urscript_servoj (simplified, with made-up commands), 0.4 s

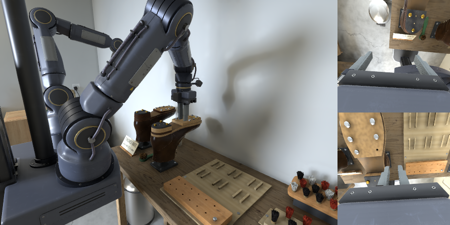R joints 4 34 28 94 -37 68 39, 477 -129 244, 0 0 -100, -1 -100 0, 21. L joints -6 1 -1 107 -21 75 11, 363 258 340, 0 0 -100, 0 -100 0, 110. Torso joints 581. Base. Camera -43 -671 473, 61 75 -27, 78 -63 0
right: servoj([0.0761, 0.5948, 0.4931, 1.6404, -0.6506, 1.1835, 0.6871])
right: rq_move(205)
left: servoj([-0.1110, 0.0172, -0.0166, 1.8627, -0.3592, 1.3137, 0.1962])
left: rq_move(0)
set_torso([0.581])
set_base([0.000, 0.000, 0.0000])

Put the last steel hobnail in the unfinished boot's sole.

right: servoj([0.2800, 0.4737, 0.4422, 1.8652, -0.6623, 1.0004, 0.5425])
left: servoj([-0.1113, 0.0174, -0.0162, 1.8625, -0.3600, 1.3135, 0.1970])
set_base([0.000, 0.000, 0.0001])
